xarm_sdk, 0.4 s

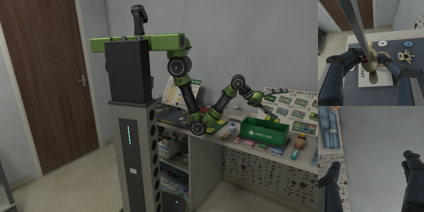R 122 -745 1128, 8 -98 -19, -4 -19 98, 126, tips 0 -75 146, 12 74 147, -12 74 147. L 634 376 977, 19 74 -65, 91 -38 -15, 26, tips 0 22 145, 12 -16 145, -12 -26 147. Base. Camera -1079 -658 1507, 85 43 -32, 43 -90 -6
right.set_servo_cartesian([122.1, -744.7, 1127.9, 100.9, -2.9, 4.0])
right.set_gripper_position(850)
right.move_thumb(0.0, -74.9, 145.6)
right.move_index(11.5, 73.7, 146.7)
right.move_middle(-11.5, 73.7, 146.7)
left.set_servo_cartesian([634.3, 376.2, 977.1, -166.7, -48.4, 57.6])
left.set_gripper_position(173)
left.move_thumb(0.0, 21.8, 144.9)
left.move_index(11.5, -15.8, 144.5)
left.move_middle(-11.5, -26.3, 146.9)
base.move(0.0, 0.0, 0.0)

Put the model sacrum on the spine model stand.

right.set_servo_cartesian([122.1, -745.0, 1127.7, 100.9, -2.9, 4.0])
right.move_index(11.5, 73.6, 146.8)
right.move_middle(-11.5, 73.6, 146.8)
left.set_servo_cartesian([633.4, 374.3, 899.0, -166.9, -48.3, 57.6])
left.set_gripper_position(72)
left.move_thumb(0.0, 15.4, 142.9)
left.move_index(11.5, -15.5, 144.4)
left.move_middle(-11.5, -14.5, 143.9)
base.move(0.0, -0.1, 0.0)
